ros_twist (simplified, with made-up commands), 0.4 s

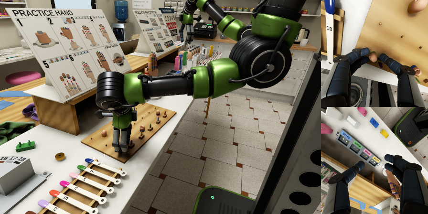R 494 -378 272, 0 -1 -100, -73 68 0, 45, tips 0 -31 146, 12 31 147, -12 31 147. L 463 312 25, 0 0 -100, 27 -96 0, 23, tips 0 20 145, 12 -20 147, -12 -20 147. Base. Camera 171 727 433, 34 -82 -46, -92 -40 4

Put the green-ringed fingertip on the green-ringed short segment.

right_twist: {linear: {x: 0.000, y: 0.000, z: 0.000}, angular: {x: 0.00, y: 0.00, z: 0.00}}
right_gripper: {position: 0.045}
right_thumb: {thumb_x: 0.000, thumb_y: 0.000, thumb_z: 0.000}
right_index: {index_x: 0.000, index_y: 0.000, index_z: 0.000}
right_middle: {middle_x: 0.000, middle_y: 0.000, middle_z: 0.000}
left_twist: {linear: {x: -0.002, y: 0.002, z: 0.064}, angular: {x: 0.00, y: 0.00, z: 0.63}}
left_gripper: {position: 0.026}
left_thumb: {thumb_x: 0.000, thumb_y: 0.000, thumb_z: 0.000}
left_index: {index_x: 0.000, index_y: 0.000, index_z: 0.000}
left_middle: {middle_x: 0.000, middle_y: 0.000, middle_z: 0.000}
cmd_vel: {linear: {x: 0.000, y: 0.000}, angular: {z: 0.000}}
